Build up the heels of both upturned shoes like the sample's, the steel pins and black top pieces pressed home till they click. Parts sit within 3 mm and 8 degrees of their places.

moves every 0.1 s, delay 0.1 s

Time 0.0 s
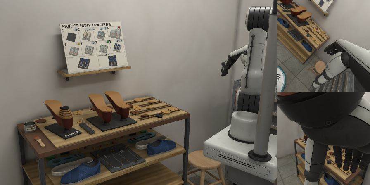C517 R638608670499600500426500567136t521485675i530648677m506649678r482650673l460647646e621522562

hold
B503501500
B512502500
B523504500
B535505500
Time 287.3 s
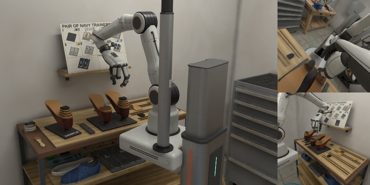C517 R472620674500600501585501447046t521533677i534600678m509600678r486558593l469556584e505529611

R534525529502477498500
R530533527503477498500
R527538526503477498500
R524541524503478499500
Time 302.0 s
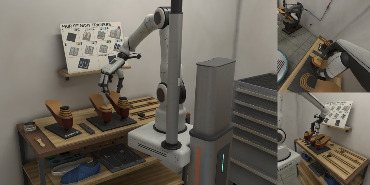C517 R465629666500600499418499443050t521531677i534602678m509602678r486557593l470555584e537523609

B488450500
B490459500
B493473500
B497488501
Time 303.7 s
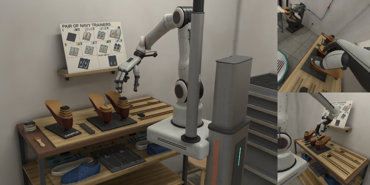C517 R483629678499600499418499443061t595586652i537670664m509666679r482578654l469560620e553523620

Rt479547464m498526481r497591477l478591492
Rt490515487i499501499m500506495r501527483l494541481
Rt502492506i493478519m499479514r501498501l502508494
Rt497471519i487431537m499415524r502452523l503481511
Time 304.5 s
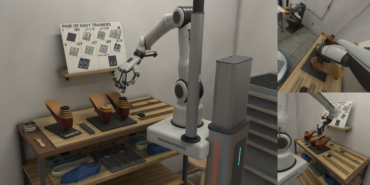C517 R483629678500600500418500443000t564601626i523593682m507577647r482584654l452592644e553523620

Rt486484493i500493498l506495474
Rt495497497i501493498m501500496r501500494l501499492
R500501502500500501500t496498496i500497499l500501494
R500505507499502503500t498498498
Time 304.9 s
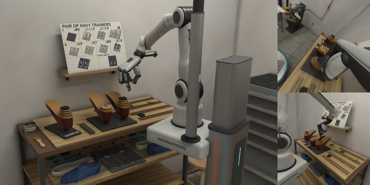C517 R483629678499600499418499443000t533565617i524570677m508562607r486557595l469554589e553523620

R500511516497504506500t498499498
R500520528494506510500t499500499
R498527538493507513500
R497532544493508515500
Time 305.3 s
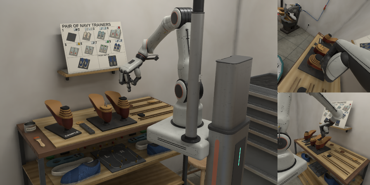C517 R482634685490599495415489448000t531562614i525566676m509562605r486557594l468556585e551525628

R496532545494507515500
R494532546494506514500
R490530546495506513500
R485527545496505511500
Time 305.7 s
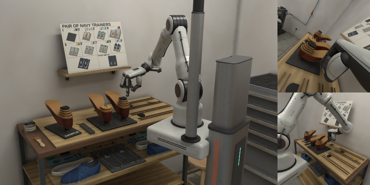C517 R478648705469594485416465459000t530562614i525565676m509562605r486557594l468555585e547536654

R479522543497504510500
R471517541498503510500
R464513534500502508500
R457513523501502507500
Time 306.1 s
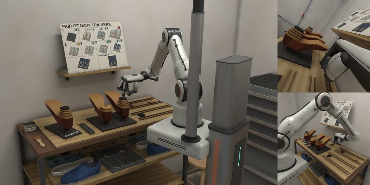C517 R466658726452586480421449467000t530562614i525565676m509562605r486557594l468555584e542559677

R451513511502502506500
R448514499503502506500
R447514491503502506500
R449516486503502505500
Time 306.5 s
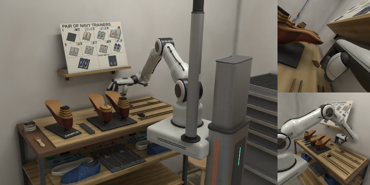C517 R445665730446582481425443468000t530562614i525565676m509562605r486557594l468555584e531570681

R452515484504501504500
R456514482505500502500
R463512483506499500500
R476510487505499499500
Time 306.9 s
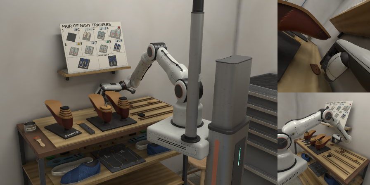C517 R427671725443581485427442465000t530562614i525565676m509562605r486557594l468555584e524574679

R487507492504500500500
R495502496502500500500
R499499498
hold
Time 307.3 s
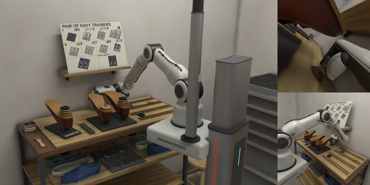C517 R420675722444582488426445461000t530562614i525565676m509562605r486557594l468555584e519575678

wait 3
R500499499
R500498499
hold
hold
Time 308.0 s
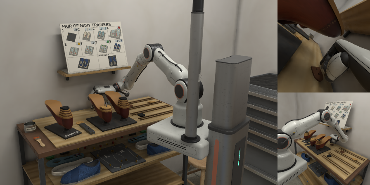C517 R419675722444582488426445461000t530562614i525565676m509562605r486557594l468555584e519575678

hold
R500501499
R500504499
R500506499
R500506499
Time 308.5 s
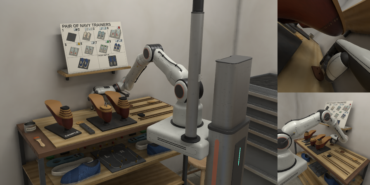C517 R419677721444582488426445461000t530562614i525565676m509562605r486557594l468555584e519577678

R500504499
R500503499
R503501500499501501500
R507500502497503501500
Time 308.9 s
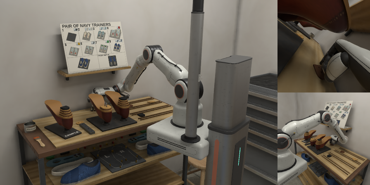C517 R419678721444582488426444462000t530562614i525565676m509562605r486557594l468555584e519578678

R510500503495504500500
R512500504495505500500i499503501
R513500504495505500500i499504501
R514499504495505500500
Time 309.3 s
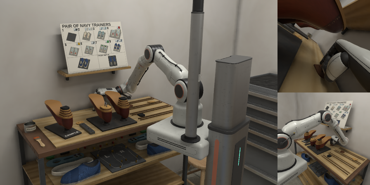C517 R424679723443581486424441472000t530562614i524567677m509562605r486557594l468555584e522577680

R513499504497502498500
R513498504500499497500i499504501
R513499504503496496500
R513499503504495496500i499505502
